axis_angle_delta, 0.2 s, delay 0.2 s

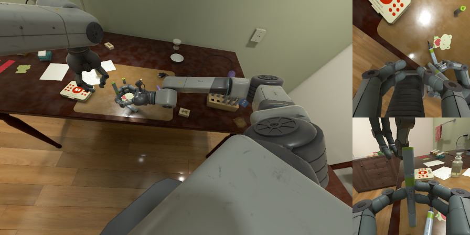R 606 -151 106, 71 69 -14, 68 -73 -10, 10, tips 0 -15 129, 12 12 130, -12 12 130. L 634 -93 168, 2 3 -100, -12 -99 -3, 20, tips 0 19 146, 12 -18 147, -12 -18 146. Camera 169 -54 580, 33 -43 -84, -63 -76 14

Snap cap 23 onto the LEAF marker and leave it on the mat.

right position: -0.3 -3.2 -0.1; rotation: -0.11 0.85 -0.51 16.9; gripper: 0.0; thumb: 0.0 0.8 -0.4; index: 0.0 -0.7 -0.3; middle: 0.0 -0.8 -0.4
left position: 1.8 2.2 -0.6; rotation: -0.08 0.03 1.00 17.3; gripper: 2.0; thumb: 0.0 0.1 0.0; index: 0.0 -0.1 0.0; middle: 0.0 0.0 0.0
